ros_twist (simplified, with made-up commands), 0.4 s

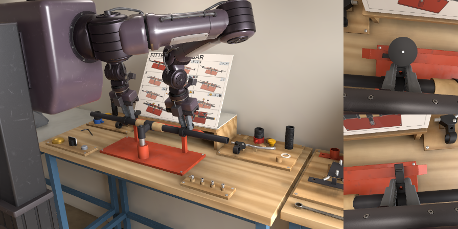R 462 -197 119, 29 -1 -96, 0 -100 1, 15. L 462 78 118, 27 0 -96, -1 -100 -1, 15. Base. Camera -478 -784 545, 78 54 -32, 55 -83 -5

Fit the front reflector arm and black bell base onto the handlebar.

right_twist: {linear: {x: 0.000, y: 0.063, z: -0.001}, angular: {x: 0.00, y: 0.00, z: 0.00}}
right_gripper: {position: 0.000}
left_twist: {linear: {x: -0.002, y: -0.105, z: -0.001}, angular: {x: 0.01, y: 0.00, z: -0.01}}
left_gripper: {position: 0.000}
cmd_vel: {linear: {x: 0.000, y: 0.001}, angular: {z: 0.005}}
